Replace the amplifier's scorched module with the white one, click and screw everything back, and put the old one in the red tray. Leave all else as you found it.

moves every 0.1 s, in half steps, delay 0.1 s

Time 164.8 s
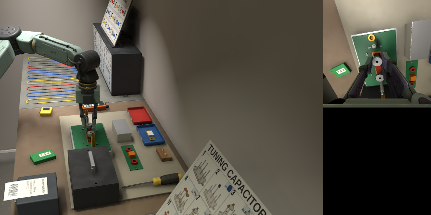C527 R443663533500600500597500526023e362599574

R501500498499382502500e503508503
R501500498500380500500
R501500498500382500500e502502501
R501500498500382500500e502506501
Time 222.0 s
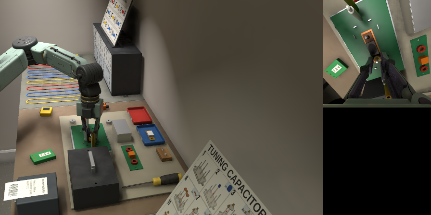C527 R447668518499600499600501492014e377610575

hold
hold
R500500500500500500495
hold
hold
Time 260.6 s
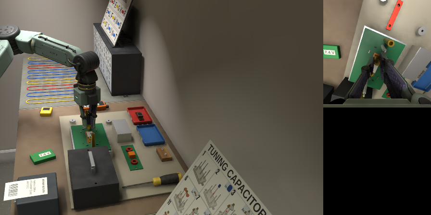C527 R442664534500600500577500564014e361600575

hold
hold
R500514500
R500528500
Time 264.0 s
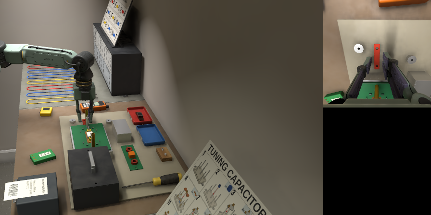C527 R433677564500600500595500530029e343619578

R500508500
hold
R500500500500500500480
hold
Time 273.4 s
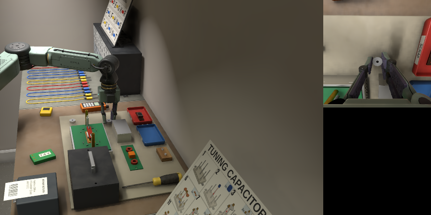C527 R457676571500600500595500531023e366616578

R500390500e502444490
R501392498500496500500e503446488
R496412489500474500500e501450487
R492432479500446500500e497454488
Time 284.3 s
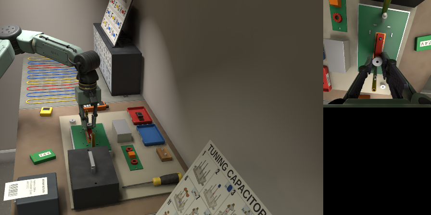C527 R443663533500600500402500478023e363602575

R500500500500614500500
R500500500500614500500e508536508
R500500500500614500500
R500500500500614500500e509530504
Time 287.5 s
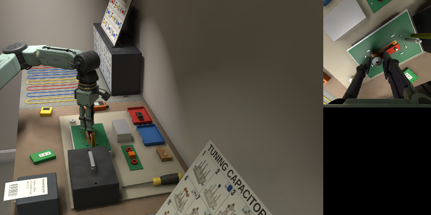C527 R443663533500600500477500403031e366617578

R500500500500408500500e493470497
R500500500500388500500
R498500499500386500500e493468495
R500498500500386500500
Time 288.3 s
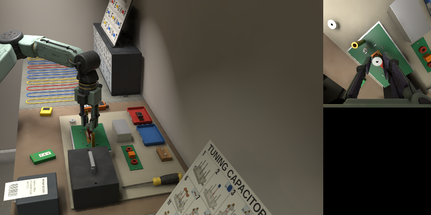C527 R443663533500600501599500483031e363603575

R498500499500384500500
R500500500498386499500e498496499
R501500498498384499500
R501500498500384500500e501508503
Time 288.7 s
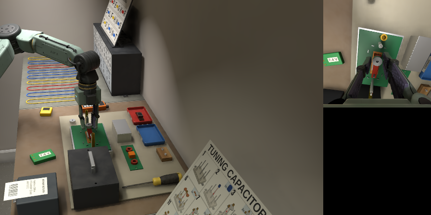C527 R443663533500600500582500557031e362599574

R500500500500386500500
R502500501500386500500e501506503
R500500500500384500500
R501500498500386500500e500498500
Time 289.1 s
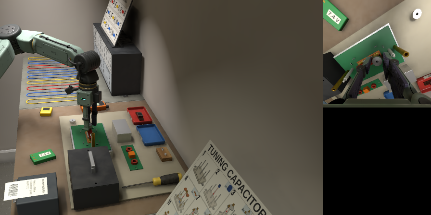C527 R443663532500600500511500599031e363599574

R500500500500382500500e499504502
R502500501501386498500
R500500500500386500500e499504502
R500500500500384500500
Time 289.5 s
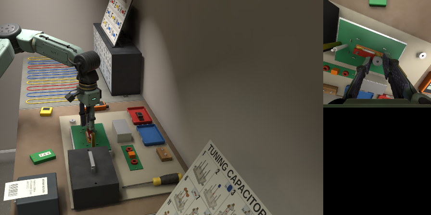C527 R443663532500600500423500564031e363599574

R502500501500384500500e501508503
R499500502500386500500
R500500500501386498500
R500500500501384498500e496492498
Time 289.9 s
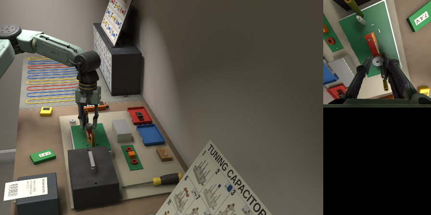C527 R443663533500600500401500483031e363597574

R500500500500392500484e499502502
R499500502500432500500
R500498500500474500500
hold
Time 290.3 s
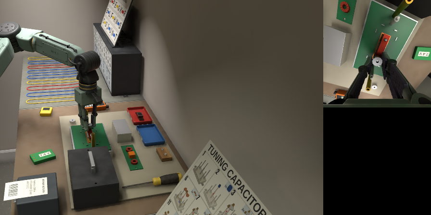C527 R443663533500600501423500436024e362597574

hold
hold
R500498500500510500500
R500500500500548500500
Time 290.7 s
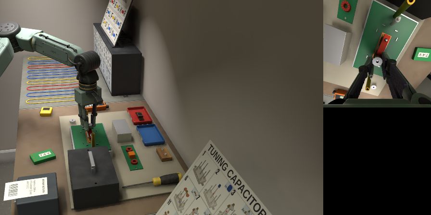C527 R443663533500600500421500438023e362597574

R500500500500592500500
R500500500500612500500e506540511
R500500500500614500500
R500500500500616500500e508536508
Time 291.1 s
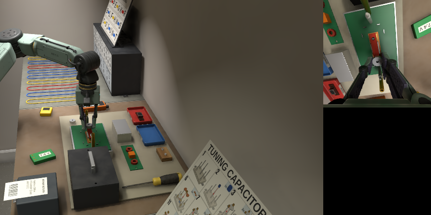C527 R443663533500600500401500510023e364606576

R500500500499614502500
R500500500499616502500e508530506
R500500500502614501500
R500500500502614501500
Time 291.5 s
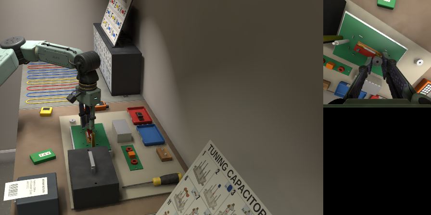C527 R443663533500600500443500582023e365613578

R500500500500616500500e507530503
R500500500500614500500e500502500
R500500500500614500500e496488498
R500500500500616500500
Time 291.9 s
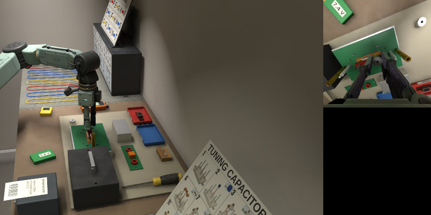C527 R443663533500600500526500596023e366615578

R500500500500614500500e502508501
R500500500500614500500e496484498
R500500500500616500490
R500500500500616500500e504518502
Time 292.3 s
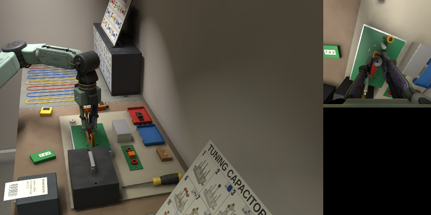C527 R442663533500600500585500552023e365615578

R500500500500616500500e499488497
R500500500502616501500e499484497
R500500500502614501500
R500500500499616502500e503498499
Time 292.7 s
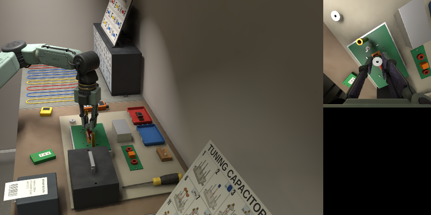C527 R442663533500600501591500458023e366617578

R500500500499616502500e499482497
R500500500500614500500
R500500500500616500500e508524501
R501500498502614501500
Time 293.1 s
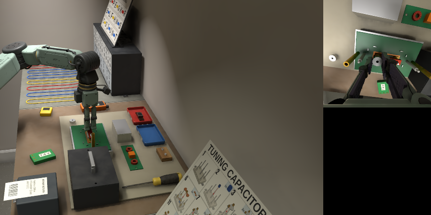C527 R443663533500600500526500403023e366618578

R501500498502606501500e511520500
R501500498500568500500
R500498500500524500500
hold
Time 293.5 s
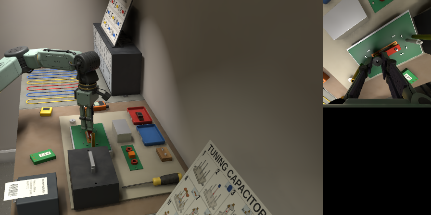C527 R443663533500600500475500403023e367621578

hold
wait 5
R501498498500500500510
R501498498500500500508
R500498500
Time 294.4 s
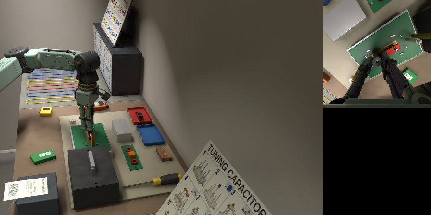C527 R443663533500600500475500403030e367621578

hold
R500500500500474500500e490464498
R500500500500428500500e485442495
R498500499500396500500e487450494
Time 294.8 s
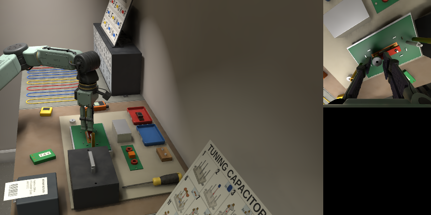C527 R443663533500600501490501401031e366618578

R498500499500384500500
R500500500500384500500e491468496
R499500502500386500500
R500498500501386498500
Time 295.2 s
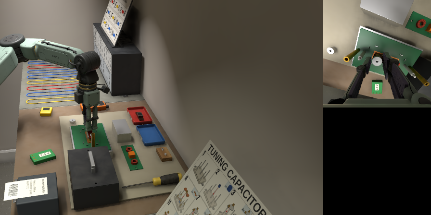C527 R443663533499600501577501436031e364607577

R500500500501386498500
R500500500498386499500e494474493
R500500500498384499500
R501500498500384500500e494462489
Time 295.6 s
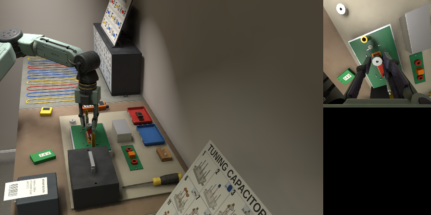C527 R443663533500600500599500516031e363602575

R500500500500384500500e495472491
R500498500500384500500e499504502
R500500500501382498500
R501502498501384498500e502504501
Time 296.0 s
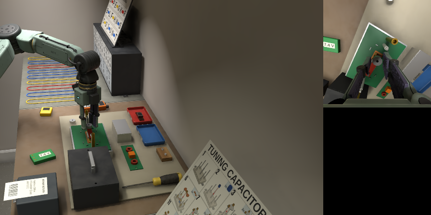C527 R443663533500600500560500580031e363599574

R500500500500386500500e501506503
R500500500498386499500
R500500500500384500500e502504501
R500498500500384500500
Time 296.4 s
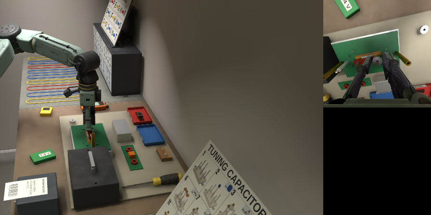C527 R443663533500600501467499594031e363599574

R502500501500386500500e500500500
R500500500500384500500e500498500
R501500498501384498500e500498500
R500500500501384498500e499504502
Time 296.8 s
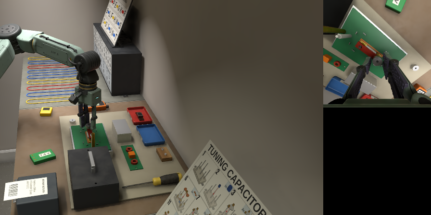C527 R443663532500600501407500536031e363599574

R500500500498384499500
R499500502498386499500e500504500
R499500502500388500500
R500500500500412500485
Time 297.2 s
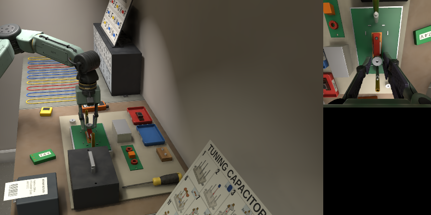C527 R443663533500600500407500462031e362599574

R500500500500456500500
hold
hold
R500500500500500500500
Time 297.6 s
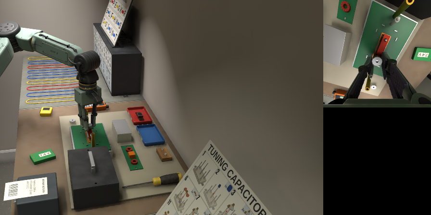C527 R443663533500600500423500436024e362597574

hold
hold
R500500500500500500490
R500500500500526500500
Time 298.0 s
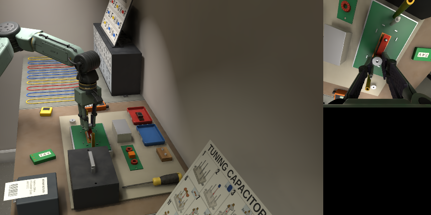C527 R443663533500600500423500436023e362597574

R501500498500572500500
R501500498500604500500e506536511
R501500498500614500500
R501500498500616500500e507536509
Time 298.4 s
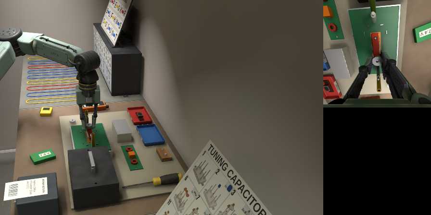C527 R443663533500600500400500498023e363604576

R501500498500616500500
R501500498500616500500
R501500498500614500500e509530504
R501500498500616500500
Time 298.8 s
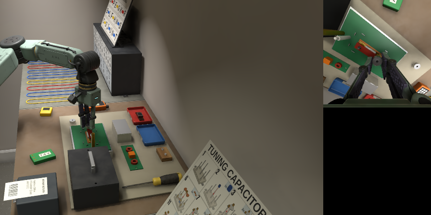C527 R443663533500600500434500575023e365612577

R501500498500616500500
R501500498502616501500e510524502
R501500498502618501500e503494499
R500500500500614500500e496486498
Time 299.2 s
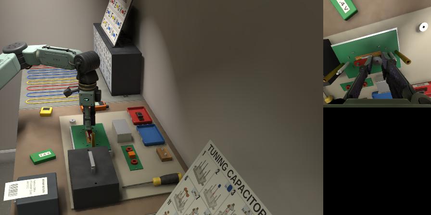C527 R443663533500600500516500599023e366616578

R498500499500614500500
R498500499500616500500e500504500
R500500500500618500500e499488497
R500500500500616500500
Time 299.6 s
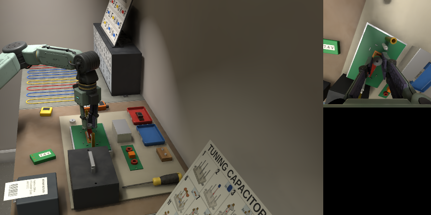C527 R443663533500600500585500552023e365615578

R500500500502616501500e506514501
R500500500502616501500e501490498
R500500500499618502500e498488499
R500500500499618502500
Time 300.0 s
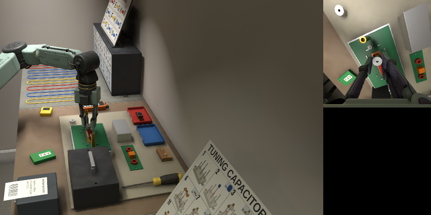C527 R443663533500600500595500468023e365616578

R500500500500616500500e498494499
R500500500500616500500e499486497
R500500500502616501500
R500500500502616501500e510528502
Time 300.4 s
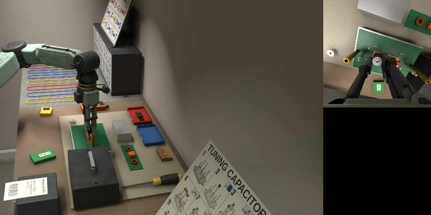C527 R443663533500600500537500407023e366617578

R500500500500616500500e508526501
R500500500500588500500
R500500500500546500500
hold
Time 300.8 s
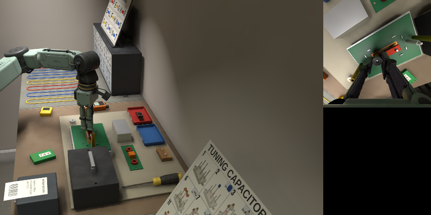C527 R443663533500600500475500403023e367622578

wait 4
R500502500
hold
hold
R500502500500500500510
R500502500502500501508
hold
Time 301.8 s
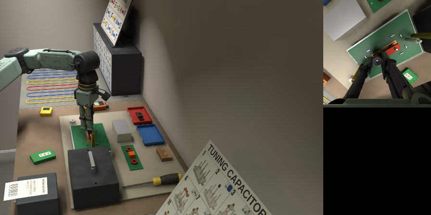C527 R443663533500600500475500403024e367622578

hold
R500500500498474499500e499490497
R500500500498430499500
R500498500500400500500e494474498
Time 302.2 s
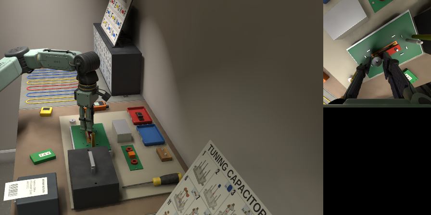C527 R443664533500600500490500400031e366620578

R500498500500392500500
R500500500500390500500e492474499
R500500500500388500500
R500500500501392498500e491468496
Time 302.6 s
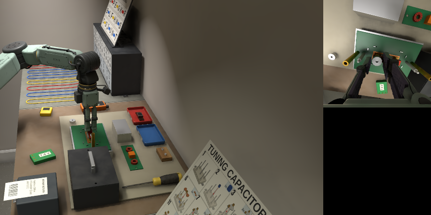C527 R443663533500600500566500425031e365614578

R498500499501388498500
R498500499500390500500e491470496
R500500500498392499500e492464492
R502500501500392500500
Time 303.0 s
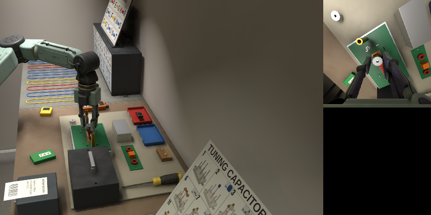C527 R442664533500600501600500498031e364607576

R500500500500388500500e495466491
R501500498500390500500
R500498500500390500500e493466491
R500500500501390498500e496492498
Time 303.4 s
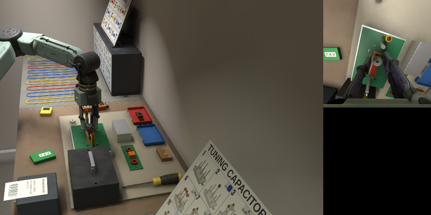C527 R443664532500600500568500573031e363599574

R500500500501390498500
R501500498498414499481
R500500500500458500500
R500500500500490500500
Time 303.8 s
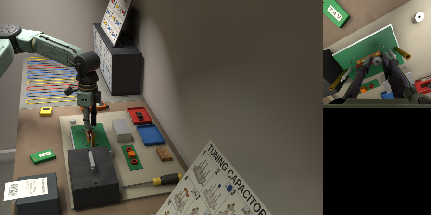C527 R443663532500600500506500600029e363598574

hold
hold
hold
hold
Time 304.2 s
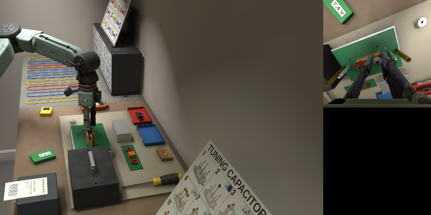C527 R443664533500600501504499600023e363598574

hold
R500500500500526500500
R500500500500568500500e501522507
R500500500500598500500
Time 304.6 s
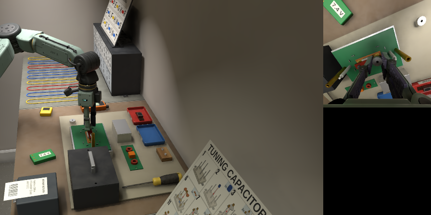C527 R443664533500600501519499598023e363600575

R501500498500606500500e507534509
R500500500500610500500
R500500500499610502500e505534509
R500500500499610502500
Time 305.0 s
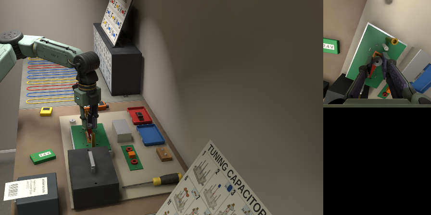C527 R442664533500600500584500555023e364608577

R501500498500608500500e507528505
R501500498500610500500
R500500500499610502500e507526503
R500500500499608502500
